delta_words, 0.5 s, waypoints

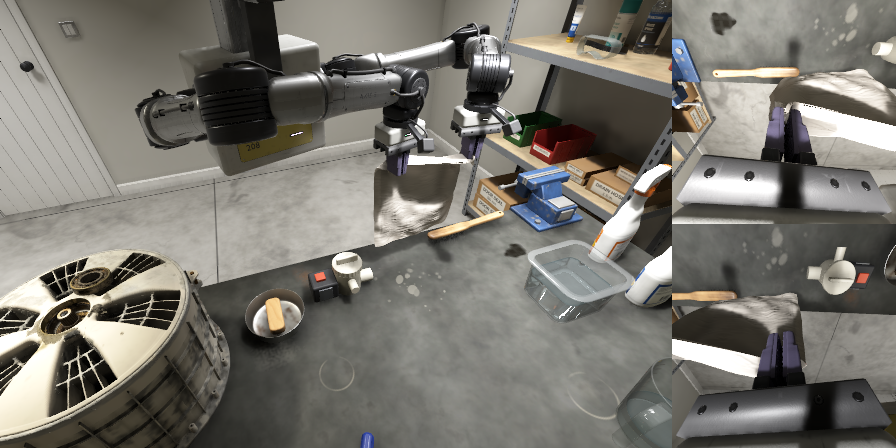R 118 373 657, 0 100 0, -86 0 -51, 4. L 301 373 721, 0 100 0, -99 0 -16, 6. Base. Camera 1468, -3 63 78, 100 5 0

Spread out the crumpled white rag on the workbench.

R down 1 tipaway 0 close 4 L near 1 close 1 B500500500
